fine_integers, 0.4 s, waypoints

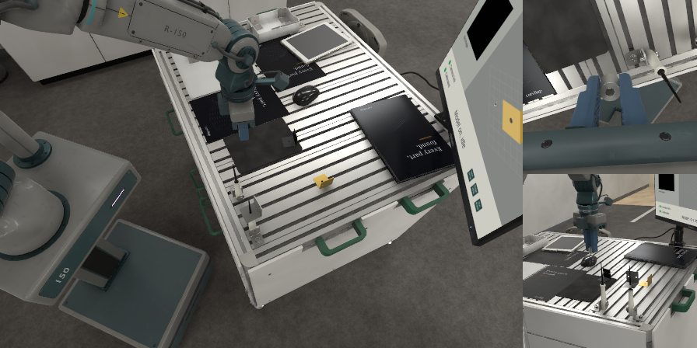R 425 359 200, 0 0 -100, 50 -87 0, 18. Camera 633 -35 723, -20 48 -85, 94 35 -2
42463,35940,19962,-30349,-8054,53,1769

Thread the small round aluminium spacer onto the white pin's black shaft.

43310,29149,23370,-30432,-8071,-5,0
